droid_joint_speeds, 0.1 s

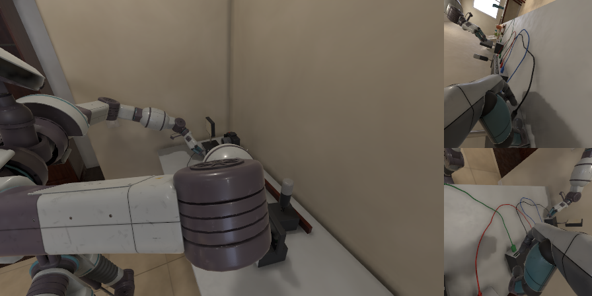R joints 116 31 -124 111 75 -31 -36, 652 1 175, 61 -11 -78, -30 89 -35, 19, tips 24 31 133, 26 86 135, 8 54 93. L joints 54 76 -69 75 143 -44 -136, 645 608 31, 58 4 -81, -7 100 0, 19, tips 24 -31 133, 25 -85 135, 9 -54 93. Torso joints 557. Base. Camera 362 -608 805, 30 81 -51, 94 -35 -1

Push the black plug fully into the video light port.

[0.00, 0.01, 0.00, 0.01, 0.00, 0.00, 0.00, 0.84, 0.000, 0.000, 0.000, 0.000, 0.000, 0.000, 0.000, 0.000, 0.000, 0.01, 0.09, 0.02, 0.13, -0.04, 0.01, 0.08, 0.85, 0.000, 0.000, 0.000, 0.000, 0.000, 0.000, 0.000, 0.000, 0.000, 0.000, -0.002, 0.000, 0.01]
